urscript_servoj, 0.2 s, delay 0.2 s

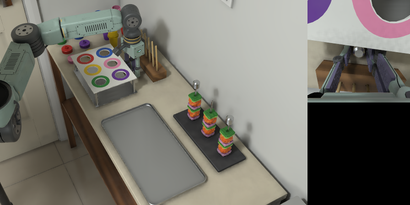R joints -76 93 86 82 88 94 155, 706 338 21, 0 0 -100, -33 94 0, 33. Torso joints 605. Base. Camera 421 -857 1049, 21 68 -70, 95 -30 -1
servoj([-1.3337, 1.6159, 1.5090, 1.4378, 1.5331, 1.6355, 2.6993])
rq_move(185)
set_torso([0.605])
set_base([0.000, 0.000, 0.0000])

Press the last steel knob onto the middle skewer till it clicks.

rq_move(230)
set_base([0.000, 0.000, 0.0001])
